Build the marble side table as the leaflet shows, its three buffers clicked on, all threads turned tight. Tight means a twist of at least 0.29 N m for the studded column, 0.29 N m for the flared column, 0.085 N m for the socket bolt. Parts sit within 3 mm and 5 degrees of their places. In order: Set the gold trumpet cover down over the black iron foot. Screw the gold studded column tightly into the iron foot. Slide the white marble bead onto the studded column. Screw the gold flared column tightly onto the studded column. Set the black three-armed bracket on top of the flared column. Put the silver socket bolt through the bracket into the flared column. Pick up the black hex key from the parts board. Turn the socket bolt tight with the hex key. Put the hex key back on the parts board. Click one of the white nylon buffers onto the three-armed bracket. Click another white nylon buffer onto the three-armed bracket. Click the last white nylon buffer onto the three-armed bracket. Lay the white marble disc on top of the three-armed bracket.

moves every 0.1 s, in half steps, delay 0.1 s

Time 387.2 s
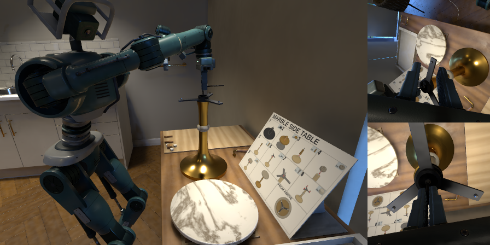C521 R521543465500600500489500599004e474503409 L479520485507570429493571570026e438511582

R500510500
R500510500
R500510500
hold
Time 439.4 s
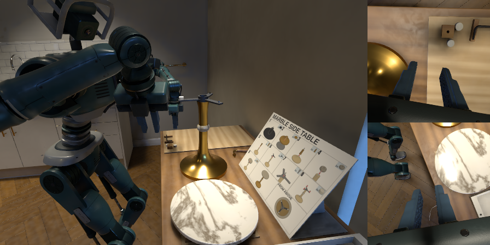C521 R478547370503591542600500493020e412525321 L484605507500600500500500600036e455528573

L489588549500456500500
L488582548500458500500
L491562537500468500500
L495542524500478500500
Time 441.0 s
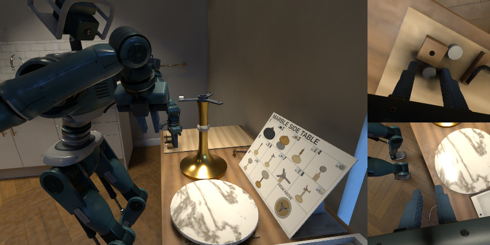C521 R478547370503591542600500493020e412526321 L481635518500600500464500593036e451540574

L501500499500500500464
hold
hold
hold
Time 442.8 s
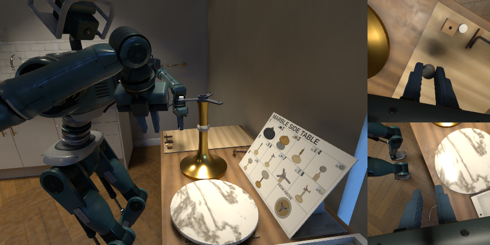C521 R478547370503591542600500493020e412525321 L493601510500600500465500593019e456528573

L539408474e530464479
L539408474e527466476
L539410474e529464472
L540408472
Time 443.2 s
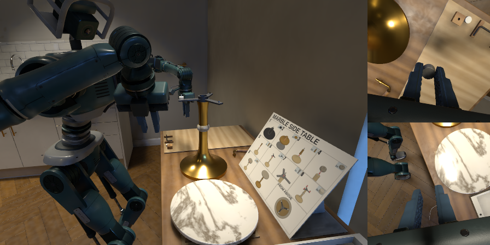C521 R478547370503591542600500493020e412525321 L502580505500600500465500594019e462520568

L540408472
L539408474
L539408474
L540408472
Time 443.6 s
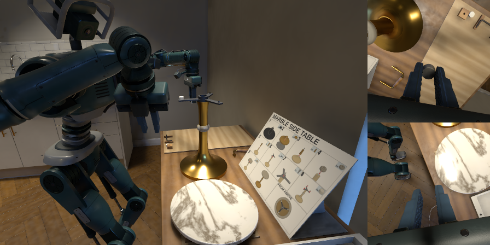C521 R478547370503591542600500493020e412525321 L511560499500600500465500594019e468512560

L541414471e525454451
L543422470
L550440465
L554464464
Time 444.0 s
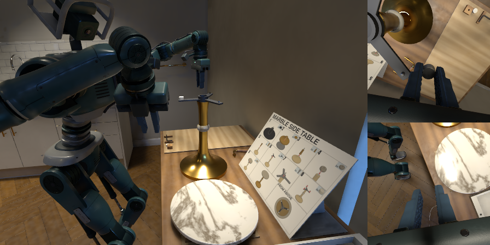C521 R478547370503591542600500493020e412525321 L519544493500600500465500594019e472505551

L547484471
L533496479
L517500489
hold
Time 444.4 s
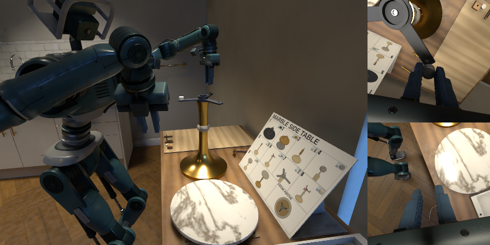C521 R478547370503591542600500493020e412525321 L529540487500600500465500594019e478502539

hold
hold
L500512500
L500522500
L500532500
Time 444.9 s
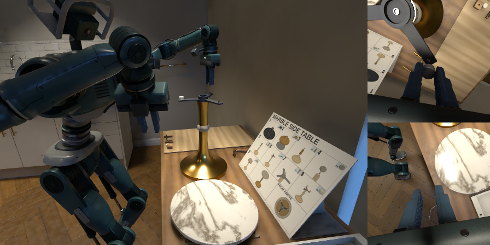C521 R478547370503591542600500493020e412525321 L529542486500600500465500594019e478504540

L500536500
L499532499
L500522500
L500516500
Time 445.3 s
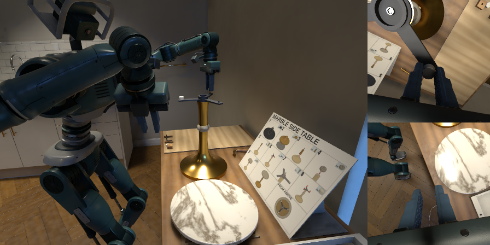C521 R478547370503591542600500493020e412525321 L529549486500600500465500594019e478507541

L500510500
L500506500
hold
hold
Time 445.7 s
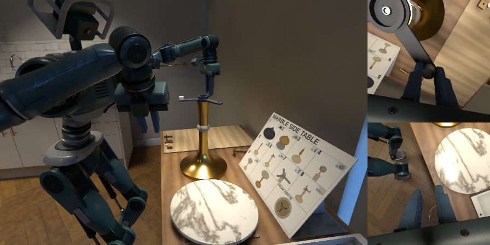C521 R478547370503591542600500493020e412525321 L529551487500600500465500594019e478507541

L500506500
L500508500
L500512500
L500518500
L500520500
L500522500e501500499
hold
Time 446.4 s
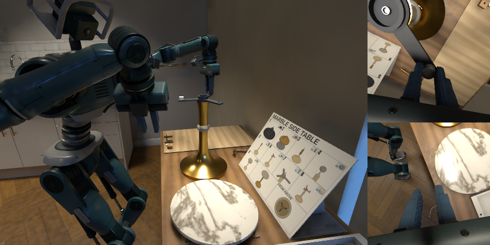C521 R478547370503591542600500493020e412525321 L529551487501600500464501593019e478507542

hold
L500514500
L500508500
L500502500
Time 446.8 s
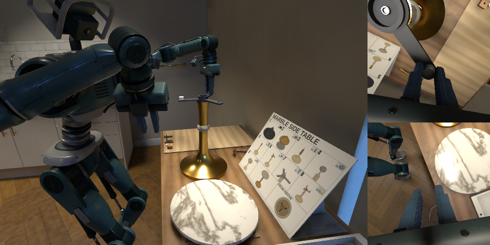C521 R478547370503591542600500493020e412525321 L528551487501600500464500593019e478507542

L501496499
hold
L500494500
hold
hold
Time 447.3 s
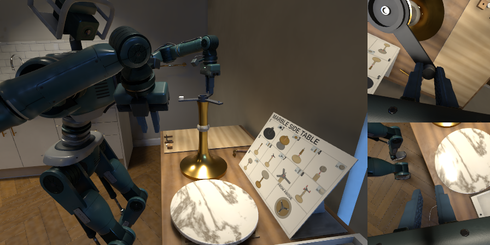C521 R478547370503591542600500493020e412526321 L528551487500600500465500594019e478507541

L500500500
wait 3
L500498500500500500517
hold
L500496500
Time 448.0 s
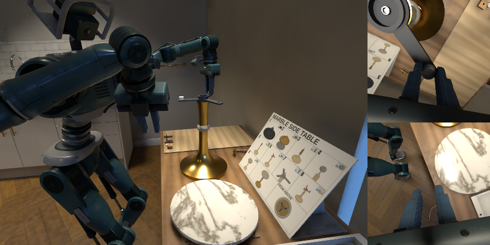C521 R478547370503591542600500493020e412525321 L529551487500600500464500593030e478507541

hold
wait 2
L500498500
L500490500
L494482503500504500500
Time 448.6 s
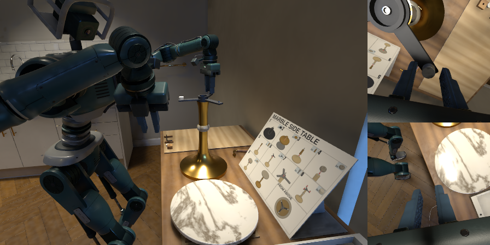C521 R478547370503591542600500493020e412525321 L529550487500600500465500593036e478506541

L479478512500508500500
L461482523500516500500
L446500533500524500500
L437524539500530500500
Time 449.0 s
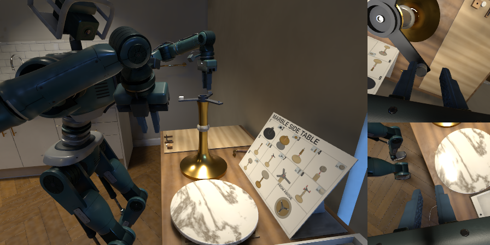C521 R478547370503591542600500493020e412525321 L522546490500600500474500596036e474506549

L439550537500534500500
L443570533501536501500e468528553
L449582530501536501500
L451584530500534500500
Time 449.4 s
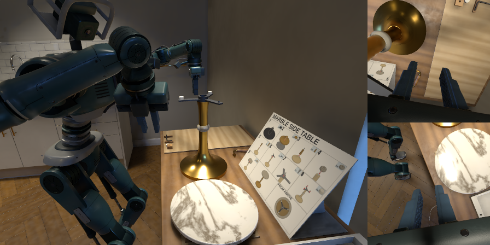C521 R478547370503591542600500493020e412526321 L510556497501600500496500600036e468510559

L449586530499534501500
L449586530501536501500
L450586529501536501500
L451586530500534500500
